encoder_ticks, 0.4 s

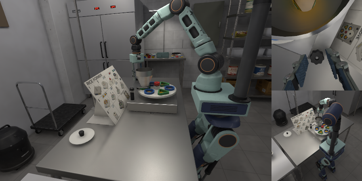R joints 32 29 9 96 -5 55 -151, 490 -220 168, 0 1 -100, 78 63 1, 44. Torso joints 397. Base. Camera 257 839 502, 22 -90 -38, -98 -21 -6
2416,2379,2148,3141,1995,2677,332,44,397,0,0,2048

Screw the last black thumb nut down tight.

2416,2378,2147,3142,1995,2676,332,4,397,0,0,2048
